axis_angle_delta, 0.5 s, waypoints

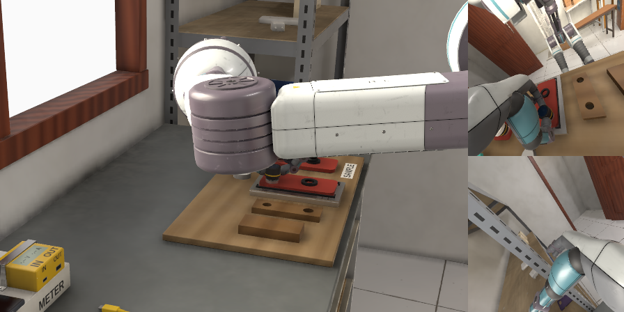R 466 -582 415, 65 -65 -39, -73 -67 -10, 119, tips 21 -14 152, 30 130 154, 6 130 155. L 526 -185 52, 0 -2 -100, 98 19 0, 14, tips 25 -34 133, 26 -80 135, 9 -56 79. Camera 486 1124 535, 9 -94 -32, -99 -11 4

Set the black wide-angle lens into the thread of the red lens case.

right position: 0.0 0.0 0.0; rotation: 0.16 -0.04 0.99 0.1; thumb: 0.0 0.0 0.0; middle: 0.0 0.0 0.0
left position: -0.3 0.2 -0.2; rotation: 0.03 -0.01 -1.00 43.0; gripper: 0.0; thumb: 0.1 -1.2 -0.4; index: 0.2 1.2 -0.5; middle: 0.0 0.0 0.0
